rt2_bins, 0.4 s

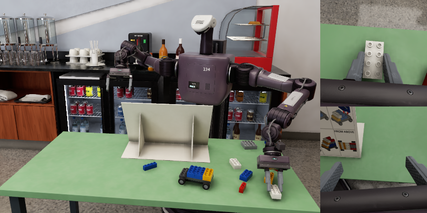R 345 -394 268, 60 28 -75, 46 -89 4, 110. L 586 452 31, 58 20 -79, 32 -95 -1, 30. Base. Camera 1603 459 633, -86 -41 -29, -43 90 1

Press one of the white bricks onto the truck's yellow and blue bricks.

0 128 128 128 128 128 128 0 132 84 168 128 128 117 210 128 128 128
